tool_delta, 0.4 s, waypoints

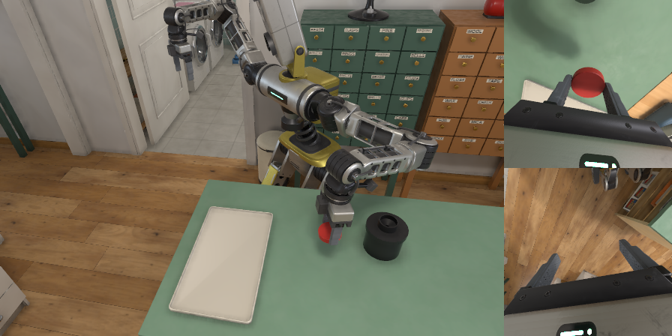R -293 509 1283, 0 100 0, 55 0 -83, 110. L 172 657 572, -4 100 2, 7 2 -100, 58. Base. Camera 816, -3 62 79, 100 4 0

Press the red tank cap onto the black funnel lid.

R500500500 L634461511503506500489 B500500500
